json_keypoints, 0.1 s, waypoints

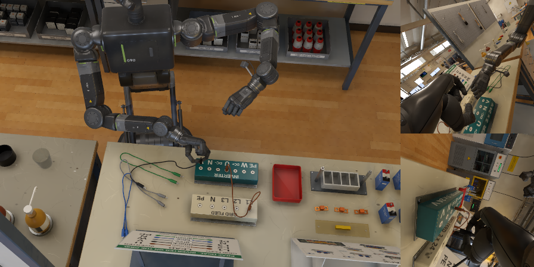R 501 228 118, 88 25 -41, -24 97 7, 1, tips 18 34 106, 19 56 108, 7 45 62, -10 43 55, -22 42 50. L 358 351 251, 24 -35 -90, -52 74 -43, 10, tips 17 -29 106, 17 -65 108, 6 -43 74, -10 -40 66, -21 -39 60. Base. Camera 1349 124 1716, -53 6 -85, 9 100 1
{"right": {"points": [395.7, 197.9, 167.1, 503.4, 217.3, 116.7, 498.3, 238.0, 118.3], "thumb": [17.5, 34.4, 106.4], "index": [18.6, 56.3, 107.9], "middle": [6.8, 45.2, 61.7], "ring": [-10.2, 43.1, 55.2], "little": [-22.2, 41.7, 50.1]}, "left": {"points": [328.5, 393.0, 359.8, 349.6, 362.2, 244.8, 365.4, 339.6, 257.7], "thumb": [17.2, -28.8, 106.4], "index": [17.5, -65.4, 107.9], "middle": [6.3, -43.2, 74.0], "ring": [-9.8, -39.8, 65.9], "little": [-21.5, -38.9, 59.5]}, "base": [0.0, 0.0, 0.000]}

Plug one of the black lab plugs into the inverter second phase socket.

{"right": {"points": [393.7, 198.6, 143.7, 501.3, 218.6, 93.4, 496.5, 238.0, 94.8], "thumb": [18.0, 43.4, 102.1], "index": [20.1, 47.6, 103.4], "middle": [6.8, 45.2, 62.1], "ring": [-9.7, 42.9, 55.8], "little": [-21.6, 41.7, 50.5]}, "left": {"points": [327.9, 392.6, 360.1, 348.6, 362.8, 244.6, 365.2, 339.4, 257.9], "thumb": [17.2, -28.9, 106.4], "index": [17.9, -65.2, 107.6], "middle": [6.3, -43.3, 73.3], "ring": [-9.9, -39.8, 65.8], "little": [-21.1, -39.4, 59.2]}, "base": [-0.1, -0.1, -0.001]}
